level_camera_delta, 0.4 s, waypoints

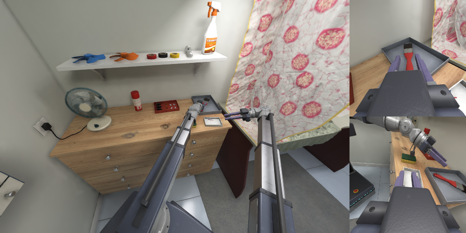R 368 542 632, -95 29 10, 5 -16 99, 20. L 232 542 821, 43 30 85, 89 0 -45, 42. Camera 1490, 0 65 76, 100 0 0

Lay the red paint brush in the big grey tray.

done
